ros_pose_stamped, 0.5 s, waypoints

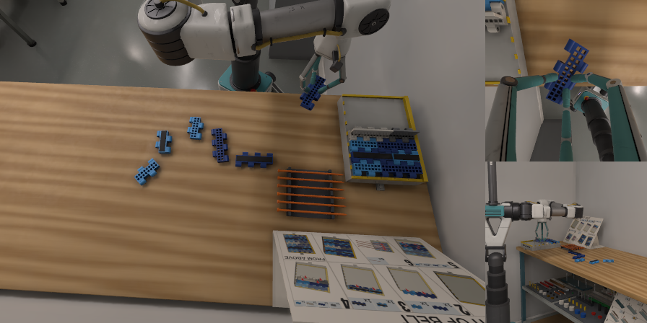R 447 -313 116, 1 0 -100, -100 1 -1, 24, tips 0 -24 199, 14 8 199, -13 8 199. Base. Camera 511 -807 682, -19 28 -94, 84 55 0
pose: {position: {x: 0.4465, y: -0.3132, z: 0.1159}, orientation: {x: -0.704, y: 0.710, z: -0.004, w: 0.005}}
gripper: {position: 0.0236}
thumb: {thumb_x: 0.0000, thumb_y: -0.0237, thumb_z: 0.1986}
index: {index_x: 0.0139, index_y: 0.0080, index_z: 0.1989}
middle: {middle_x: -0.0128, middle_y: 0.0078, middle_z: 0.1993}
base: {forward: 0.0000, left: 0.0000, turn_left: 0.000}

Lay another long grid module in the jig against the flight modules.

pose: {position: {x: 0.5243, y: -0.2938, z: 0.1155}, orientation: {x: -0.893, y: 0.451, z: -0.008, w: 0.006}}
gripper: {position: 0.0090}
thumb: {thumb_x: 0.0000, thumb_y: -0.0122, thumb_z: 0.1955}
index: {index_x: -0.0017, index_y: -0.0003, index_z: 0.1924}
middle: {middle_x: 0.0032, middle_y: -0.0017, middle_z: 0.1927}
base: {forward: 0.0000, left: -0.0001, turn_left: 0.000}
